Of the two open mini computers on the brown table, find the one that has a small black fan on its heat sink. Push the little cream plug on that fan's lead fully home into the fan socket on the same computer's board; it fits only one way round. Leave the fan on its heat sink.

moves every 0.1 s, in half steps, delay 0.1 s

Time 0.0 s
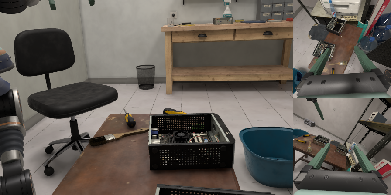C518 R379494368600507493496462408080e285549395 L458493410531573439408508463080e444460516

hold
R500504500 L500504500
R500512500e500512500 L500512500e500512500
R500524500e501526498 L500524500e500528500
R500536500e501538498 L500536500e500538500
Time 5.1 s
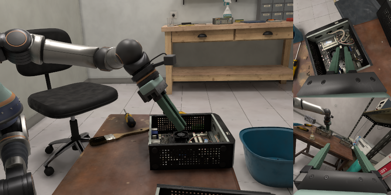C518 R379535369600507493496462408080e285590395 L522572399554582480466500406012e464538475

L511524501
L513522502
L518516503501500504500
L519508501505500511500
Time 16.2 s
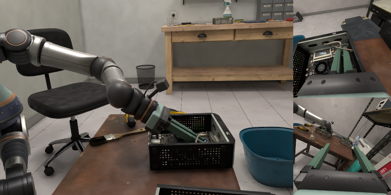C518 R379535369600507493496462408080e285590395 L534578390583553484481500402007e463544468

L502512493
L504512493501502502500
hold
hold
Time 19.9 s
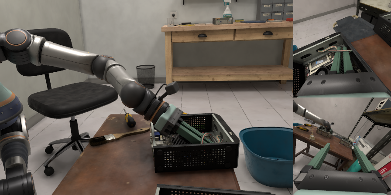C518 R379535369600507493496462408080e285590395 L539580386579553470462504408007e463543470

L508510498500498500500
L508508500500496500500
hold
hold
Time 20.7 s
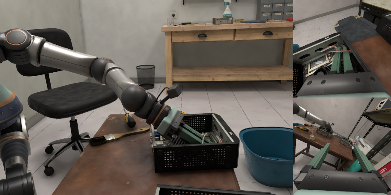C518 R379535369600507493496462408080e285590395 L541581385582552475467507406007e463545466

L504504499513488496500
L504502501508492498500
hold
hold
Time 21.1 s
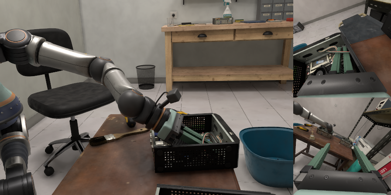C518 R379535369600507493496462408080e285590395 L541581385584551484473514405007e463543460

L502502499504508499500e504490507
L504502499508514500500
L504504499509512502500
L504504501504508501500
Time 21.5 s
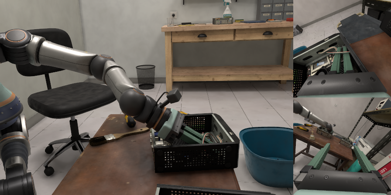C518 R379535369600507493496462408080e285590395 L541581385583552481467518407007e464542462

hold
hold
L502506501495494504500
L502508501490486509500
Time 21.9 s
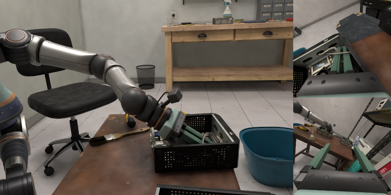C518 R379535369600507493496462408080e285590395 L542582385583552479465518408007e464541462

L503508503486480510500
L503508503486480508500
L503508503490486507500
hold
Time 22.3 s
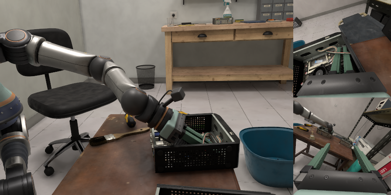C518 R379535369600507493496462408080e285590395 L542582385583554484476508403007e463542460

hold
L502506501504504501500
L502504499511510495500
L499500498512514492500
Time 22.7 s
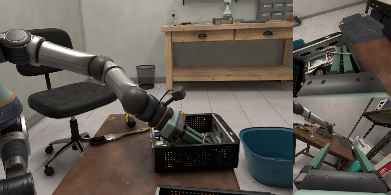C518 R379535369600507493496462408080e285590395 L542582385582554483474509404007e463542460

L499500498511514495500
L502500499507508496500
L504500499
hold
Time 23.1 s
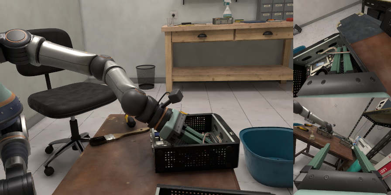C518 R379535368600507493496462408080e285590395 L542582385583552480468516407007e464542462

hold
hold
L501502502498500501500
L501504502
L501506502497498503500
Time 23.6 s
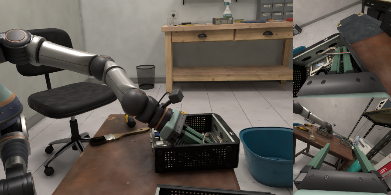C518 R379535369600507493496462408080e285590395 L542582385583552480468516407007e464542462

L501508502
hold
hold
L501508502501498502500
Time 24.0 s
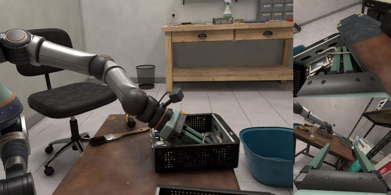C518 R379535369600507493496462408080e285590395 L542582385583552480468514406007e464542462

L501510502499496502500
L500512500499496502500
hold
L500512500501498502500
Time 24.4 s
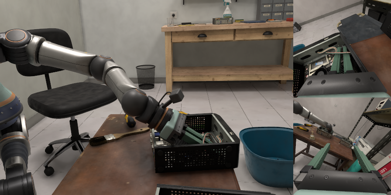C518 R379535369600507493496462408080e285590395 L542582385583552481470513405007e463542461

hold
hold
L500512500495496504500
L501512502490490507500
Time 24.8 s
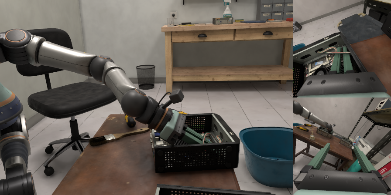C518 R379535369600507493496462408080e285590395 L542582385583552482471513405007e463543461

L501510502488486508500
L501510502489484505500
L501508502495488504500
hold
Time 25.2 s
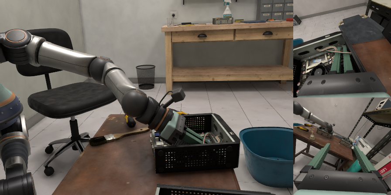C518 R379535369600507493496462408080e285590395 L542583385583553483479503402007e463543460

hold
hold
L501508502499494504500
L499512504497490505500
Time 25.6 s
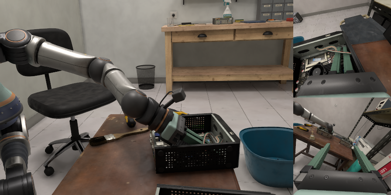C518 R379535369600507493496462408080e285590395 L542583385583554485481503402007e463544458

L501514502497492505500
L501516502498494507500
hold
L498514501
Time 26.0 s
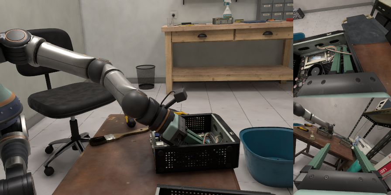C518 R379535369600507493496462408080e285590395 L542584386582556489487499401007e462544456

hold
hold
L500522500
L500530500
